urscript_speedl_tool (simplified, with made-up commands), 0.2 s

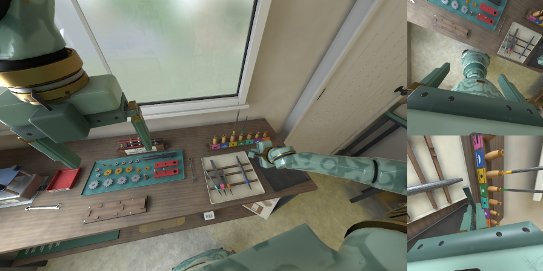R 252 547 409, -15 72 68, -19 -69 69, 6. L -162 194 145, 1 100 1, 95 -1 31, 110. Base. Camera 1350, 0 73 69, 100 0 0

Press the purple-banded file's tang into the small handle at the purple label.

right: speedl(in_tool([-0.108, 0.129, 0.028, -0.16, 0.03, 1.84]), a=5)
right: rq_move(255)
left: speedl(in_tool([0.000, 0.000, 0.000, 0.00, 0.00, 0.00]), a=5)
left: rq_move(0)
set_base([0.000, 0.000, 0.00])
